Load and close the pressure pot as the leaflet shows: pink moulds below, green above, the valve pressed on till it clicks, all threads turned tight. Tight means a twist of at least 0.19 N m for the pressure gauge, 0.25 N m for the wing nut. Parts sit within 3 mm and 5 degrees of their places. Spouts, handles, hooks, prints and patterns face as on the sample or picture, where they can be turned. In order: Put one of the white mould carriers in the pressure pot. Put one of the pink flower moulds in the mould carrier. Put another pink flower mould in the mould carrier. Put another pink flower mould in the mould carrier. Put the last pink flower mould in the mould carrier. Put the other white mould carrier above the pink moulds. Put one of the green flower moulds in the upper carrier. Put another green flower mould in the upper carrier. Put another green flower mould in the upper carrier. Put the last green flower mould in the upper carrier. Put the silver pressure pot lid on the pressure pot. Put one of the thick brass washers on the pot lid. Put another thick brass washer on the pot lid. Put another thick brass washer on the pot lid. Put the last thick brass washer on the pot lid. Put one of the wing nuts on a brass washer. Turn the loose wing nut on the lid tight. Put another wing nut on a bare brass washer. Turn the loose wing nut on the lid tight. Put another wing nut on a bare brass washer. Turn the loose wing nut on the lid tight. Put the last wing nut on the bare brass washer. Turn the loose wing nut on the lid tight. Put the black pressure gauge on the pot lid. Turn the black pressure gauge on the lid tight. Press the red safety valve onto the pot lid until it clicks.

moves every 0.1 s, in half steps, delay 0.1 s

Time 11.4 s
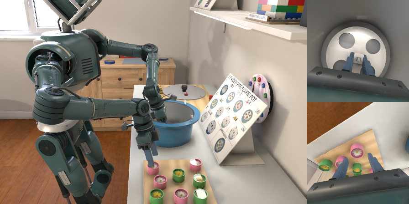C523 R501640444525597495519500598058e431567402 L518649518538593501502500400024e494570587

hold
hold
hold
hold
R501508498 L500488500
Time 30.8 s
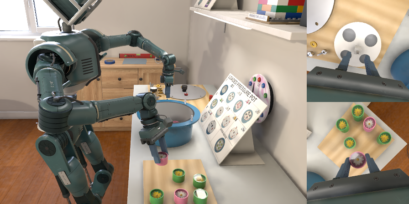C523 R508632439530594483454499411045e432573403 L521634595500600500508500400042e469560645

R506454609502414501500e531482511
R505456606500414500500
R504460605500412500500
R501468605502412501500
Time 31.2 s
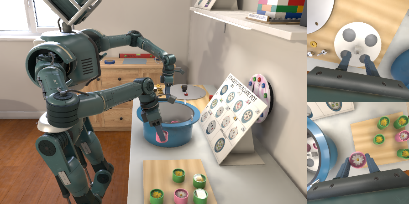C523 R509622462534594504516499401045e439570405 L521635595500600500508500400042e469560645

R501476605502416501500
R500486607502416501500
R499494609500412500500
R498506610500410500500
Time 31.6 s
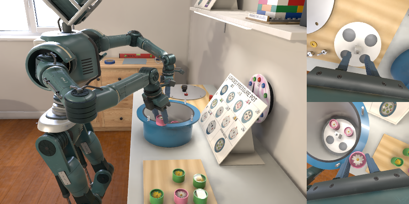C523 R509617485524594523571500429045e450571412 L521634595500600500508500400042e469560645

R497520608500410500500
R497538600502414501500
R496552595502418501500
R495564589500424500500
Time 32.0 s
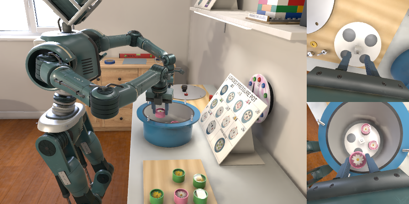C523 R508621507504594533599500487045e464574427 L521634595500600500508500400042e469560645

R496570583501428498500
R497566572501434498500
R498558556500444500500
R499544535500466500500
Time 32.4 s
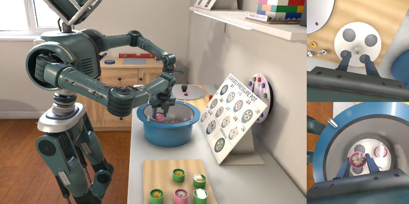C523 R507635525486594531592501539045e473581445 L521635595500600500508500400042e469560645

R502532516
R502516504501498498500
R500506500
hold
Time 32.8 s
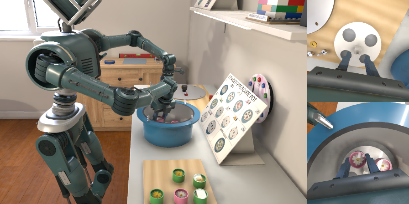C523 R507642530482594529585501552045e474585453 L521634595500600500508500400042e469560645

hold
R500508500
R498516499501502498500
R498524499
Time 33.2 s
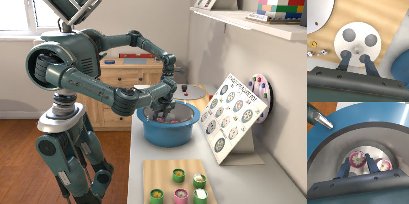C523 R507643530482594529585500552045e474585452 L521634595500600500508500400042e469560645

R498524499501502498500
R498522499
R498518499500500500513
R500510500
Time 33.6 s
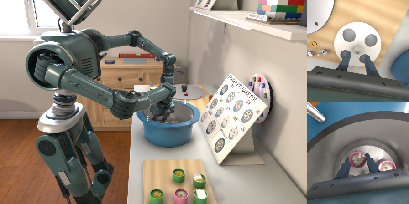C523 R507647530483594530586499551045e473587452 L521635595500600500508500400042e469560645

hold
hold
hold
hold
R501486498
